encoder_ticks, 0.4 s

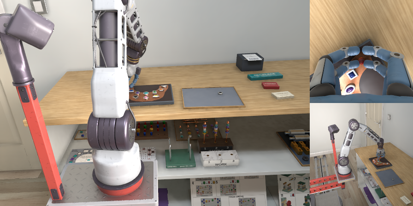R joints 8 15 119 30 41 0, 813 12 30, 20 30 -93, 86 -50 2, 4, tips 18 -10 130, 18 10 130, -18 12 131, -18 -13 132. Torso joints 216. Base. Camera -352 -149 518, 89 2 -45, -1 -100 -5
2141,2220,3399,2389,2515,2046,4,18,-10,130,18,10,130,-18,12,131,-18,-13,132,216,0,0,2048

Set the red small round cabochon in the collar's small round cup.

2142,2221,3400,2391,2512,2043,18,18,-18,131,18,18,131,-18,1,120,-18,-1,120,216,0,0,2048
